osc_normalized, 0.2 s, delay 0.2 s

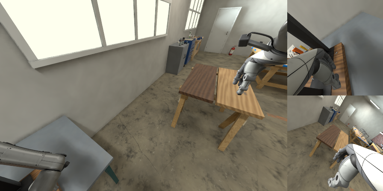R 445 -384 1292, 0 0 -100, 78 -62 0, 62, tips 12 12 134, 25 90 135, 6 90 135, -11 91 131. L 271 500 768, -7 4 -100, -23 -97 -2, 8, tips 17 -34 122, 18 -68 124, 7 -47 80, -11 -44 72. Base. Head -2 37. Camera 141 -4 1489, 79 -3 -61, -4 -100 0

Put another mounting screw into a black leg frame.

[-0.001, 0.006, 0.002, 0.000, 0.000, 0.000, -0.19, 0.000, 0.000, 0.000, 0.000, 0.000, 0.000, 0.000, 0.000, 0.000, 0.000, 0.000, 0.000, 0.076, 0.273, -0.015, -0.012, -0.034, -0.009, 0.86, 0.000, 0.000, 0.000, 0.000, 0.000, 0.000, 0.000, 0.000, 0.000, 0.000, 0.000, 0.000, 0.000, 0.000, 0.000, 0.000, 0.000]
